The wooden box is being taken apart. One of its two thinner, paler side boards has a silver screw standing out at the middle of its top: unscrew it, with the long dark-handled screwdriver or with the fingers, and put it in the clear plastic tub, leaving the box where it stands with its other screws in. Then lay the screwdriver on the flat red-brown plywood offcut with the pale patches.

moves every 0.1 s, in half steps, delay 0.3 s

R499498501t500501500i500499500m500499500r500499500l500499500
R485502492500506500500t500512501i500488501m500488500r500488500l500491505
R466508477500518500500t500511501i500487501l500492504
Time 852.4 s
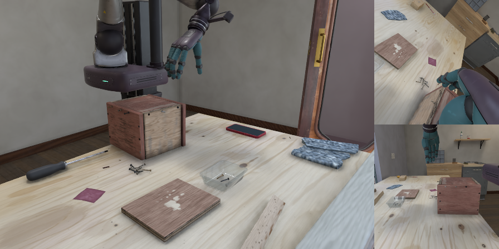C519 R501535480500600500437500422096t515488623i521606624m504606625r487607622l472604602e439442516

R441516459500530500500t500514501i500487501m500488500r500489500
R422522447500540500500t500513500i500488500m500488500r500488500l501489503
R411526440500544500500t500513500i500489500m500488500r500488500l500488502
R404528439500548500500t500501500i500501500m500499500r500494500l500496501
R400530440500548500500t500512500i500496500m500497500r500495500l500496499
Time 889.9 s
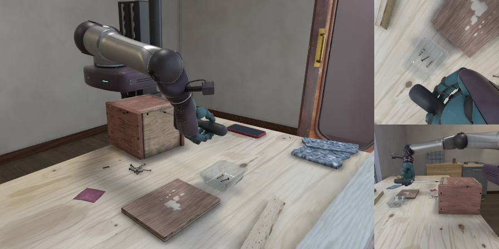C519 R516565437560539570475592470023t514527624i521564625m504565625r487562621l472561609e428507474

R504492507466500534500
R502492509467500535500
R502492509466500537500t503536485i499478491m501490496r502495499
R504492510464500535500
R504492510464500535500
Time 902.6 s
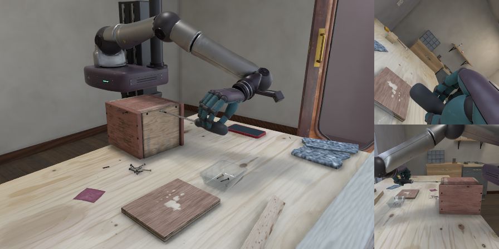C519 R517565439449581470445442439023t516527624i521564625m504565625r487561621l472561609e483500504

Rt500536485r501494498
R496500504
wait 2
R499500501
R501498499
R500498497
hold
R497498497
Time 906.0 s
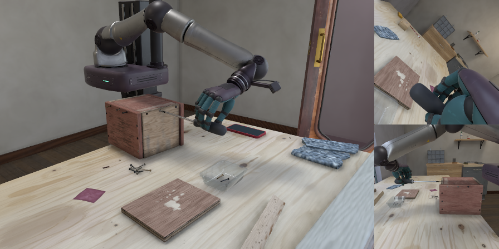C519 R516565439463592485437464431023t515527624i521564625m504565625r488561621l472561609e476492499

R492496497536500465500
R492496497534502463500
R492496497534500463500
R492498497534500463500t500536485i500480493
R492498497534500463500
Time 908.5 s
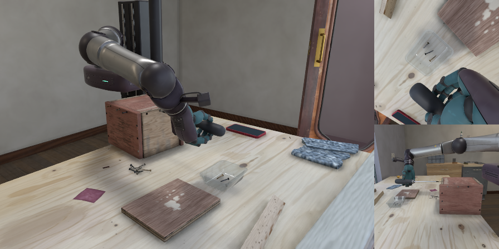C519 R515566438559520578490598483023t516527624i523564625m504565625r488561621l472561609e430515474

R500500506500498500500
R501498504497498503500
R503496506488498511500
R503492506478498523500
R503490506469500531500
R501490504466500534500e510430505
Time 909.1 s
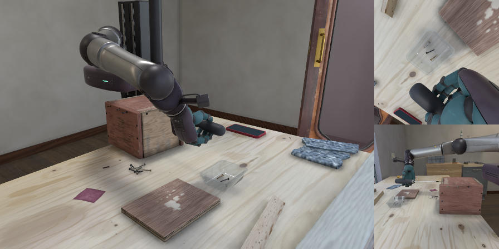C519 R515566438559519578490598483023t516527624i523564625m504565625r488561621l472561609e431515474

R501490504464500535500e515432508
R503490506464498535500e524436511
R504490507464498535500e529440514
R504492507466500534500
R503492506466500534500
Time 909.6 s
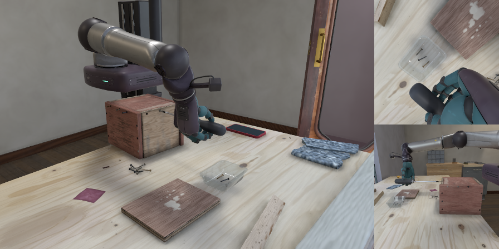C519 R515565438551548571469587463023t516527624i523564625m504565625r488561621l472561609e432502475

R503492506466500534500
R502492509464498535500
R504492510464498535500
R504494510466498534500
R504494510466500534500
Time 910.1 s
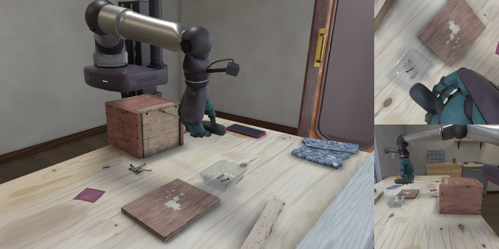C519 R515565438535575555449565443023t516527624i523564625m504565625r488561621l472561609e439491479

R504494510467500535500
R504494510467500535500
R504496510467498535500
R504496510464498535500
R504496510464498535500
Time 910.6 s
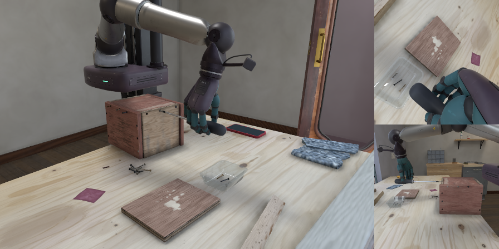C519 R515565438513593534437534431023t516527624i523564626m504565625r488561621l472561609e450484485

R504498510464500535500t500535486i497479492
R504500510467500535500
R504500510467500535500
R504500510467500535500
R504500510466500537500
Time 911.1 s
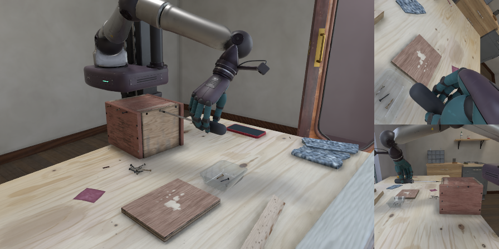C519 R516565439491599512433503426023t516527624i523564626m504565625r488561621l472561609e460484490

R504504510466500537500
R502504509466500537500
R501504510467500535500
R501502510467500532500
R500502508476500524500
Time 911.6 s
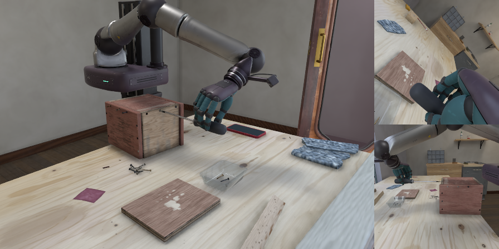C519 R516565439464592485437465431023t516527624i522564626m504565625r488561621l472561609e476492499

hold
hold
hold
hold
R493500501512502489500
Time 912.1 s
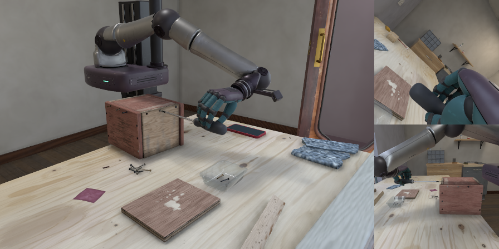C519 R516565439449580470446442439023t516527624i522564626m504565625r488561621l472561609e482498503

R492498500525502477500
R489496497533502468500
R489496497536500465500
R490496498536500465500
R490496498537500464500
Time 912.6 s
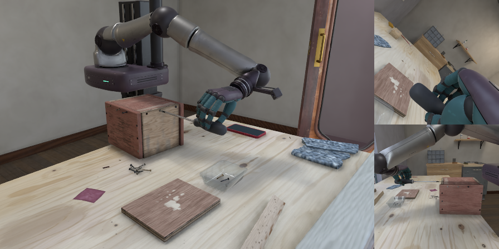C519 R516565439454586476442451435023t516527624i522564625m504565625r488561621l472561609e480496502

R490496498537500464500e444466468
R490498498537500464500
R492498497534500463500
R492498497534500463500
R492498497537500464500
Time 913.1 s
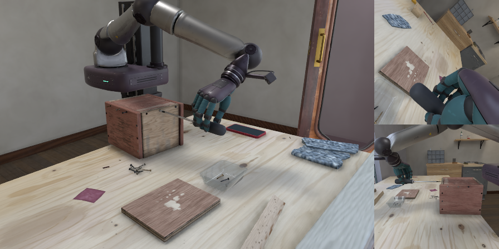C519 R515565439480598502433487427023t516527624i522564626m504565625r488561621l472561609e466485493

R492498497537500464500
R492500497537500464500m500489495r501493497
R490500498534500463500
R492500500534500463500
R492502500536500462500
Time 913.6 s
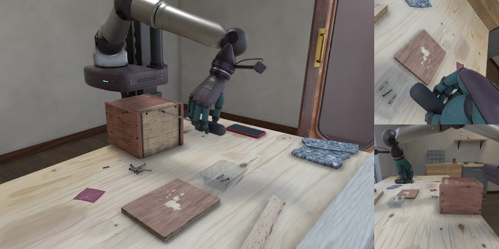C519 R515565438502597524434519428023t516527624i522564625m504565625r488561621l472561609e455483488

R493502498537500464500r500495498
R493502498537500464500
R493502498536500465500
R492502500534500463500
R492502500534500463500
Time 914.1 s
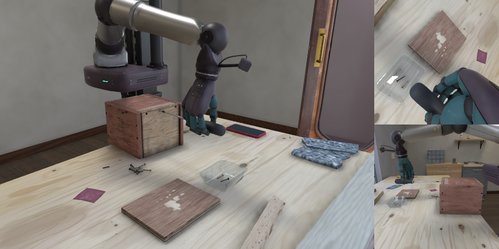C519 R515565438528583549444555438023t516527624i522564625m504565625r488561621l472561609e441489480

R492502500536500462500
R493504501536500462500
R494504500536500462500
R494504500534500463500
R496504501534500463500
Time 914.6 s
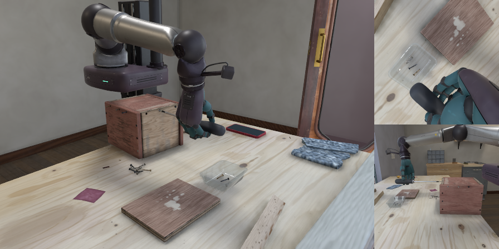C519 R515566438546559567462581455023t516527624i522564625m504565625r488561621l472561609e432499476

R494504503534500463500
R494504503533500465500
R494502503525500474500
hold
hold
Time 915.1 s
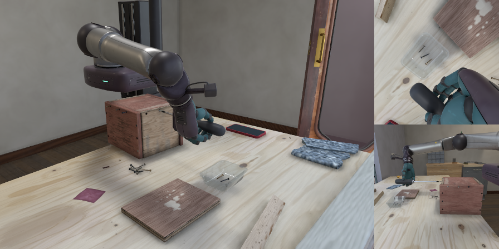C519 R515566438557531576482595475022t516527624i522564625m504565625r488561621l472561609e430509474

hold
hold
R500496503t499535486r501494498
R501494504500500500500
R503492503490500509500
R501490504478500520500
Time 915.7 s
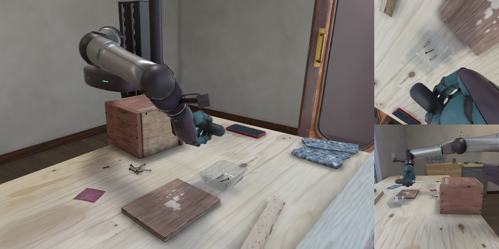C519 R514566438559520578490598483022t516527624i522564625m504565625r488561621l472561609e430516474

R500490503470500530500
R501490504466500534500
R504490504466500534500e518434508
R505488506466500534500e522434512
R503490506466500534500e529436514
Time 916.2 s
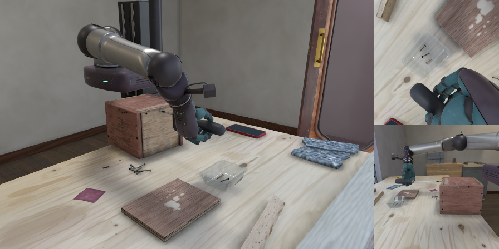C519 R515565438556535575479594472023t515527624i522564625m504565625r488561621l472561609e430510474

R503490506467500535500
R502492509466500537500
R502492509466500537500
R504492510466498534500
R502492509466498534500
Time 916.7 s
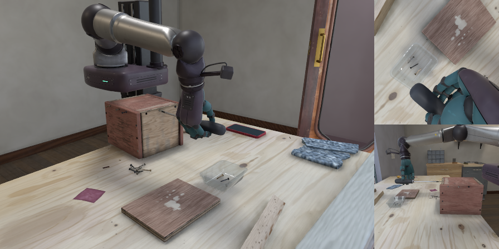C519 R515565438543565563457576451023t515527624i522564625m504565625r488561621l472561609e434496476

R502492509466500534500
R504494510466500537500
R504494510467500535500
R505496509467500535500
R505494509466500534500
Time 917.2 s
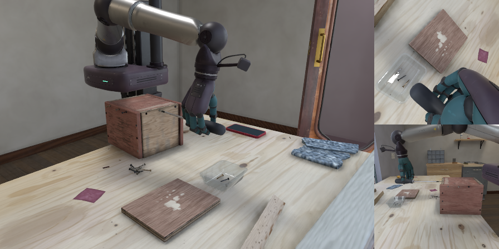C519 R515565438523587543441548435023t515527624i522564625m504565625r488561621l472561609e442487481

R504496510464500535500
R505496512464498535500
R505498509467498535500
R505498509467500535500
R505500509467500535500
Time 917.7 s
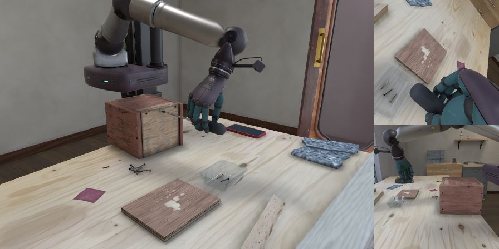C519 R515565439499598520433514427023t515527624i522564625m504565625r488561621l472561609e454483488

R504500510467500535500
R504500510467500535500
R502502509467500535500
R502502509464500535500
R502502509464500535500
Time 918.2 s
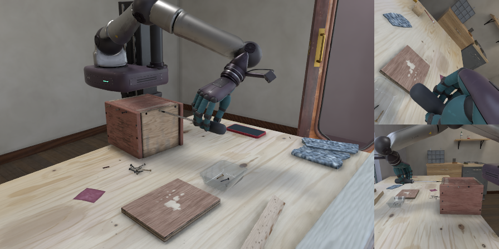C519 R516565439474596496434479428023t515527624i522564625m504565625r488561621l472561609e468486495

R502502509467500532500
R501502507478500523500
hold
hold
hold
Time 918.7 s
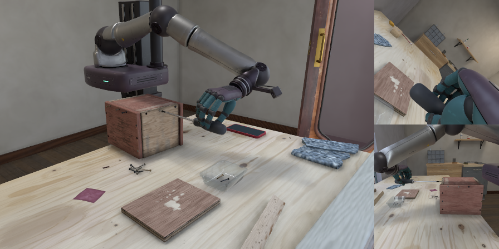C519 R516565439451583473443447437023t515527624i522564625m504565625r488561621l472561609e480495502

hold
R494498500512500489500
R492496500522500480500
R489494497531500469500
R490494495534500466500
R492494497536500465500
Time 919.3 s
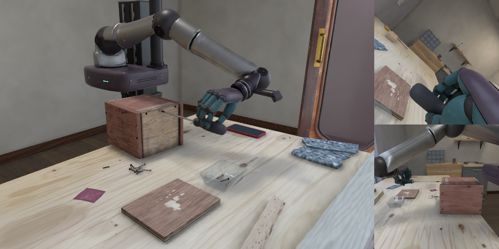C519 R516565439451583473444446437023t515527624i522564625m504565625r488561621l472561609e480496502

R492494497536500465500
R492496497534500463500
R492496497534500463500e442472469
R492496497534500463500
R492496497537500464500
